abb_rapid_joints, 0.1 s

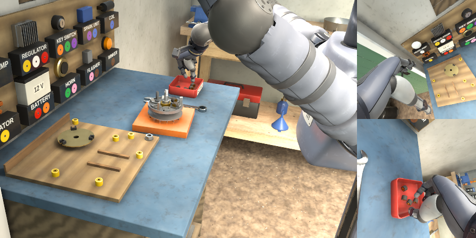R joints 110 66 -115 116 58 -98 86, 480 -408 73, -21 -22 -95, 73 -68 0, 16, tips 15 26 124, 15 68 126, 6 45 70, -10 39 64, -22 41 57. L joints 125 20 -75 65 -100 104 -132, 579 118 444, 0 0 -100, -100 -9 0, 96, tips 15 12 123, 21 -106 124, 4 -106 125, -13 -107 122, -28 -104 102. Torso joints 604. Base. Camera 331 877 570, 12 -88 -46, -98 -17 6
T_ROB_R: MoveAbsJ [110.4,65.7,-114.5,116.1,58.0,-98.0,85.6], vmax, fine, tool0;
T_ROB_R: g_MoveTo 15.6;
T_ROB_R: Set_thumb [15.1,25.9,124.2];
T_ROB_R: Set_index [15.0,68.1,125.7];
T_ROB_R: Set_middle [6.1,44.9,70.0];
T_ROB_R: Set_ring [-9.9,39.4,63.7];
T_ROB_R: Set_little [-21.7,40.8,56.6];
T_ROB_L: MoveAbsJ [125.2,20.4,-75.5,65.4,-99.5,104.1,-132.3], vmax, fine, tool0;
T_ROB_L: g_MoveTo 96.0;
T_ROB_L: Set_thumb [15.1,12.0,123.1];
T_ROB_L: Set_index [21.1,-105.7,124.2];
T_ROB_L: Set_middle [4.0,-106.2,125.3];
T_ROB_L: Set_ring [-12.6,-106.9,121.5];
T_ROB_L: Set_little [-28.1,-104.4,102.2];
Set_torso [603.7];
Set_base [0.0,0.0,0.0];

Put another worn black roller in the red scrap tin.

T_ROB_R: MoveAbsJ [111.7,56.7,-113.0,116.3,64.3,-102.5,92.7], vmax, fine, tool0;
T_ROB_R: g_MoveTo 15.9;
T_ROB_R: Set_thumb [15.5,26.0,124.2];
T_ROB_R: Set_index [14.8,68.3,125.7];
T_ROB_R: Set_middle [6.1,44.9,72.0];
T_ROB_R: Set_ring [-9.9,39.4,65.1];
T_ROB_R: Set_little [-21.7,40.8,57.9];
T_ROB_L: MoveAbsJ [125.2,20.4,-75.5,65.3,-99.5,104.1,-132.4], vmax, fine, tool0;
